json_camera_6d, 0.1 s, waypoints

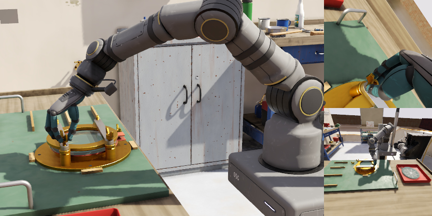R -234 69 1107, -3 96 29, -88 11 -45, 9, tips 13 26 104, 17 48 105, 3 49 105. Base. Camera 476, -1 -96 -29
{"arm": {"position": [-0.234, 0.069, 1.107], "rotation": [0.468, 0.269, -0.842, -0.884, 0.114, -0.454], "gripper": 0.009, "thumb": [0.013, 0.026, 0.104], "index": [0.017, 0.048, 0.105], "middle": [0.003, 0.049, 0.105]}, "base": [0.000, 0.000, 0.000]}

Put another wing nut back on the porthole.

{"arm": {"position": [-0.234, 0.073, 1.108], "rotation": [0.472, 0.264, -0.841, -0.881, 0.107, -0.461], "gripper": 0.000, "thumb": [0.013, 0.036, 0.101], "index": [0.017, 0.042, 0.103], "middle": [0.004, 0.044, 0.103]}, "base": [0.000, 0.001, 0.000]}
